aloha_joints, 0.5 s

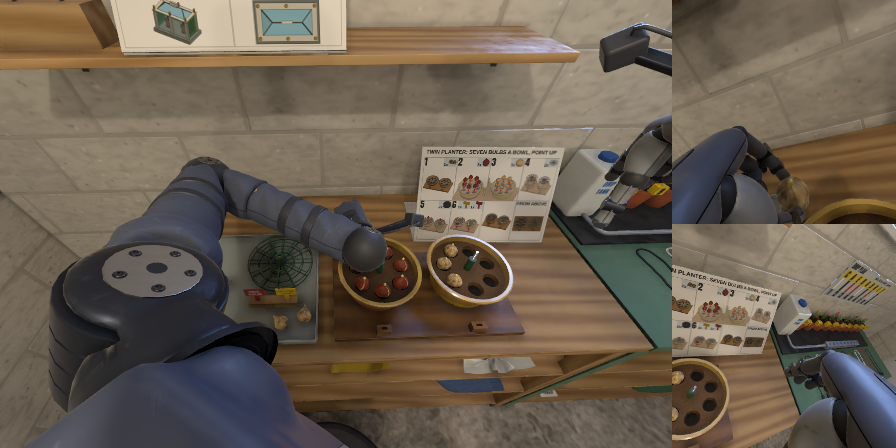R joints 98 20 -70 97 -116 102 -111, 553 -27 463, 0 0 -100, 100 0 0, 96, tips 15 -12 123, 21 106 124, 4 106 125, -13 107 122, -28 104 102. L joints 57 58 -84 132 11 -115 133, 466 316 211, 40 15 -90, -39 -86 -32, 16, tips 15 -25 124, 15 -67 125, 7 -45 63, -10 -43 56, -22 -42 51. Torso joints 848. Base. Head 43 47. Camera 108 55 698, 49 46 -74, 68 -73 0
[0.991, 1.012, -1.462, 2.297, 0.189, -1.999, 2.324, 0.17, 0.015, -0.025, 0.124, 0.015, -0.067, 0.125, 0.007, -0.045, 0.063, -0.010, -0.043, 0.056, -0.022, -0.042, 0.051, 1.712, 0.353, -1.215, 1.697, -2.027, 1.777, -1.931, 1.00, 0.015, -0.012, 0.123, 0.021, 0.106, 0.124, 0.004, 0.106, 0.125, -0.013, 0.107, 0.122, -0.028, 0.104, 0.102, 0.848, 0.000, 0.000, 0.000, 0.753, 0.826]

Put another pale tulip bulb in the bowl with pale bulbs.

[1.027, 0.681, -1.497, 2.150, 0.036, -1.972, 2.352, 0.02, 0.016, -0.036, 0.121, 0.017, -0.057, 0.123, 0.007, -0.045, 0.063, -0.011, -0.042, 0.057, -0.022, -0.042, 0.051, 1.712, 0.354, -1.214, 1.697, -2.027, 1.776, -1.933, 1.00, 0.015, -0.012, 0.123, 0.021, 0.106, 0.124, 0.004, 0.106, 0.125, -0.013, 0.107, 0.122, -0.028, 0.104, 0.102, 0.847, 0.000, 0.000, 0.000, 0.753, 0.826]
